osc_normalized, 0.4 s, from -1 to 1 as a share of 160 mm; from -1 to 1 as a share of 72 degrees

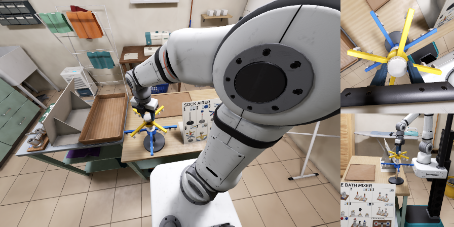R 361 194 297, 0 0 -100, -46 -89 0, 45. Base. Head -9 51. Camera -1 138 756, 62 -10 -78, -16 -99 0

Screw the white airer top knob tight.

[-0.001, -0.002, -0.001, 0.000, -0.001, -0.646, 0.36, 0.000, 0.000, 0.000, 0.000, 0.000]
